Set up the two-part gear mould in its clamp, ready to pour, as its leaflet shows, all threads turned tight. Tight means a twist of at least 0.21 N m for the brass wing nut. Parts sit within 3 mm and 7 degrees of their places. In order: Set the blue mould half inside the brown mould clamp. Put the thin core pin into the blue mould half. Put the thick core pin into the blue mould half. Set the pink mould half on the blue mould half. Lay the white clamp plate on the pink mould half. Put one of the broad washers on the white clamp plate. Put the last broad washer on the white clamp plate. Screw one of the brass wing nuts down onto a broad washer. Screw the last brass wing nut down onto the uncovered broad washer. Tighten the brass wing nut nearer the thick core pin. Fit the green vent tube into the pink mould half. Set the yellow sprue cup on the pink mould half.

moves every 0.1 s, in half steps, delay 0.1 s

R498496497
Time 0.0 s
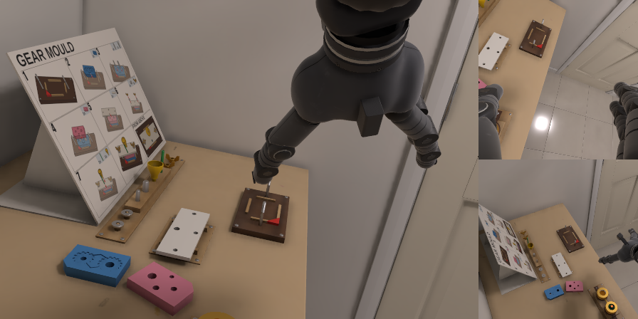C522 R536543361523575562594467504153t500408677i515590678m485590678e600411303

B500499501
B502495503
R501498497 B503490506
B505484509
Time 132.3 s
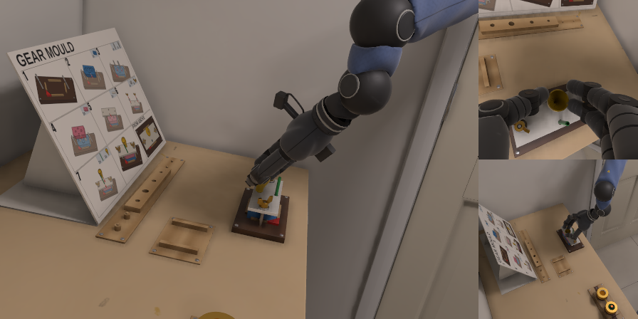C522 R523583436457579545551480584025t500475677i515521677m485524679e637465460

R501494497t500496500i500505500m500504500
R501490497t500493500i500508500m500507500
R502478496i500508501
R502464496
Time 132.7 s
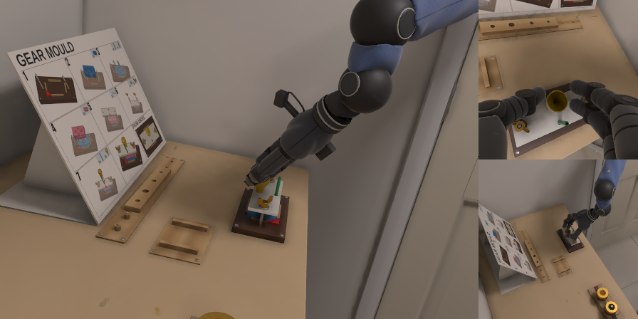C522 R523582436457579545551480584037t500469677i515527678m485529679e637464460

R502460496i500503500m500501499
R501462494
R506450491
R511428488
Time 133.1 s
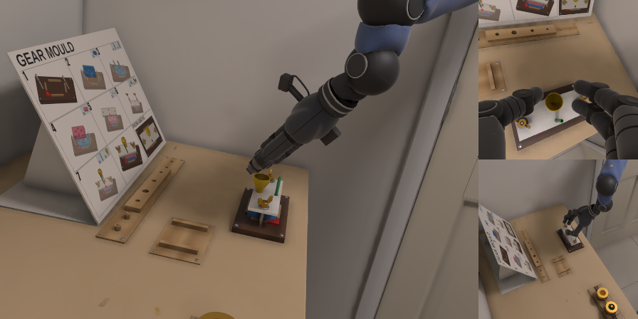C522 R524575436457578545551480584042t500467677i515531678m485531678e638461460

R518402481e523448495
R522386476e526438492
R524384475e528440491
R523398477e524446489
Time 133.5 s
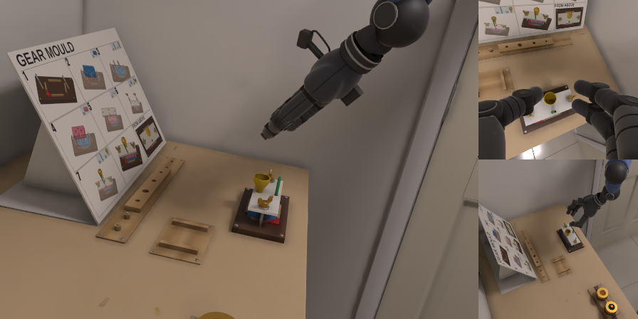C522 R528554432456578545551481584042t500467677i515531678m485531678e643451459

R517428482e517448489
R510456486e508452487
R506478491e503470491
hold
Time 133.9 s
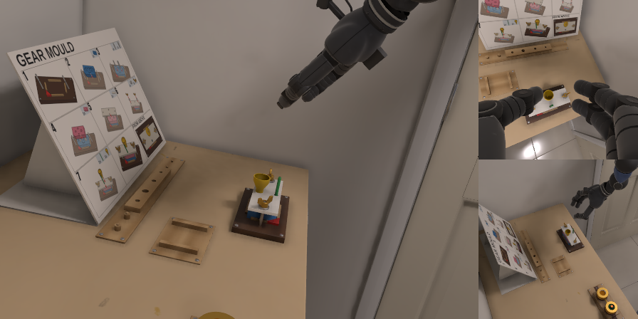C522 R531541429457578545551480584042t500467677i515531678m485531678e646439457

hold
hold
hold
hold
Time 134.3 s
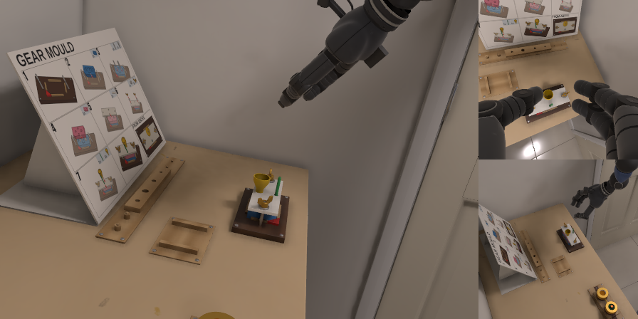C522 R531541429457579545551480583042t500467677i515531678m485531678e646437456

hold
hold
hold
hold
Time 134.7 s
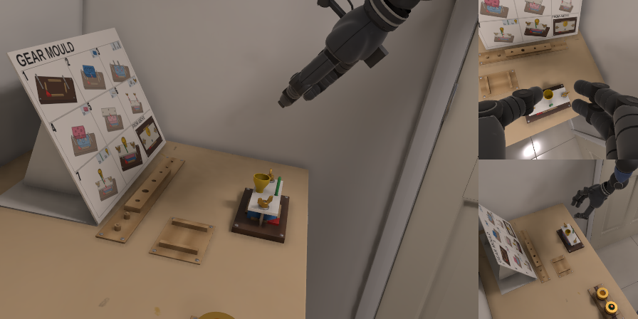C522 R531541429457578545551480583042t500467677i515531678m485531678e645437456

hold
hold
hold
hold
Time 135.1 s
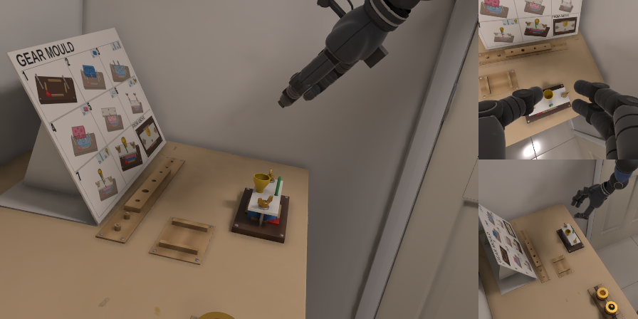C522 R531541429457578545551480583042t500467677i515531678m485531678e645437456

done
